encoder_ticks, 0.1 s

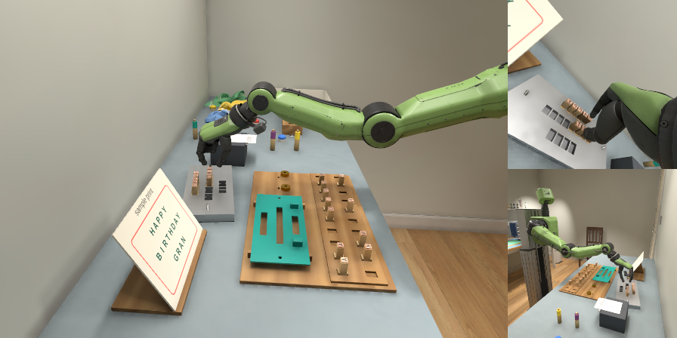R joints 61 7 44 -61 -13, 788 -254 92, 13 -20 -97, 99 8 12, 12, tips 15 27 124, 15 66 125, 7 43 68, -10 40 63. Torso joints 616. Base. Camera 658 614 482, 2 -91 -42, -100 -3 3
2747,2127,2549,1359,1903,12,15,27,124,15,66,125,7,43,68,-10,40,63,616,0,0,2048

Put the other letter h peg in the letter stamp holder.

2685,2137,2716,1245,1909,11,15,28,124,15,66,125,7,44,69,-10,40,65,616,0,0,2048
